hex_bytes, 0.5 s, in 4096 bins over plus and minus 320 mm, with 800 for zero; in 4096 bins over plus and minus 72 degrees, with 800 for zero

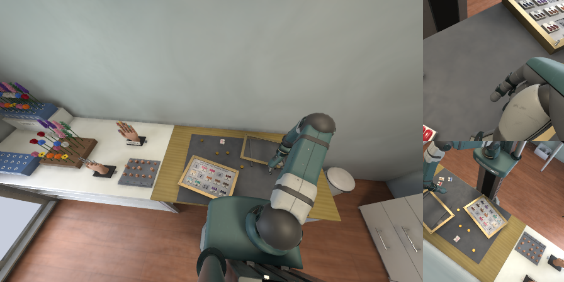R 430 887 357, 38 87 -33, -92 31 -24, 33, tips 15 14 124, 15 80 125, 7 43 74. Base. Camera 967, 0 83 56, 100 0 0

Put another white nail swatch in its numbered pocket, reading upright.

91E6F59F065C81F766A7D800800800800800800800800800800800800
